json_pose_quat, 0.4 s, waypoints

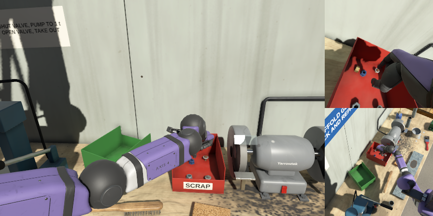R 642 -466 84, 17 4 -98, 92 -37 14, 16, tips 15 23 122, 15 72 123, 7 36 87, -8 31 78, -18 32 70. Camera -98 -435 570, 92 12 -37, 12 -99 -5
{"arm": {"position": [0.642, -0.466, 0.084], "rotation": [0.030, 0.823, 0.562, 0.082], "gripper": 0.016, "thumb": [0.015, 0.023, 0.122], "index": [0.015, 0.072, 0.123], "middle": [0.007, 0.036, 0.087], "ring": [-0.008, 0.031, 0.078], "little": [-0.018, 0.032, 0.070]}}

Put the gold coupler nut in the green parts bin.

{"arm": {"position": [0.641, -0.465, 0.048], "middle": [0.006, 0.036, 0.087], "ring": [-0.008, 0.031, 0.077]}}
